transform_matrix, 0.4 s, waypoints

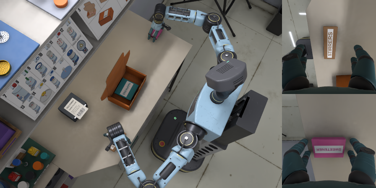R 530 -388 14, 0 0 -100, 5 100 0, 104, tips 18 -60 131, 19 60 131, -19 60 131, -19 -60 131. L 392 349 70, 0 0 -100, 100 -5 0, 112, tips 18 69 129, 19 -69 129, -19 -69 129, -19 69 130. Base. Camera 225 529 1491, 12 -31 -94, -88 -48 5
right matrix: -0.999 0.054 -0.003 0.530 0.054 0.999 0.002 -0.388 0.003 0.002 -1.000 0.014; gripper: 0.104; thumb: 0.018 -0.060 0.131; index: 0.019 0.060 0.131; middle: -0.019 0.060 0.131; ring: -0.019 -0.060 0.131
left matrix: 0.052 0.999 0.001 0.392 0.999 -0.052 -0.001 0.349 -0.001 0.001 -1.000 0.070; gripper: 0.112; thumb: 0.018 0.069 0.129; index: 0.019 -0.069 0.129; middle: -0.019 -0.069 0.129; ring: -0.019 0.069 0.130
base: 0.000 0.000 0.000

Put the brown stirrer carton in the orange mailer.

right gripper: 0.103; middle: -0.019 0.061 0.131; ring: -0.019 -0.061 0.131
left matrix: 0.052 0.999 0.001 0.395 0.999 -0.052 -0.001 0.351 -0.001 0.001 -1.000 0.033; gripper: 0.090; thumb: 0.018 0.052 0.131; index: 0.019 -0.051 0.131; middle: -0.019 -0.053 0.131; ring: -0.019 0.053 0.131
base: 0.000 0.000 0.001
